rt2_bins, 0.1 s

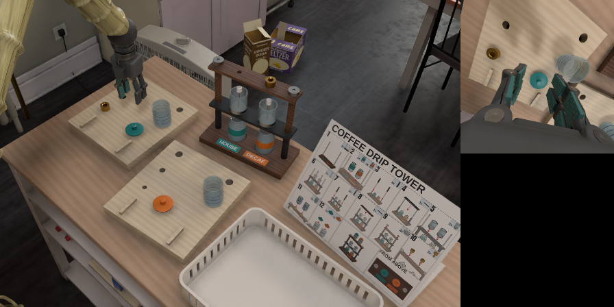R 819 -135 1021, -1 -1 -100, -9 -100 1, 51. Base. Camera -210 -840 2089, 63 22 -75, 35 -94 2

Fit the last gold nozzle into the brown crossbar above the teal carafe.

0 129 148 119 127 128 130 139 128 128 128
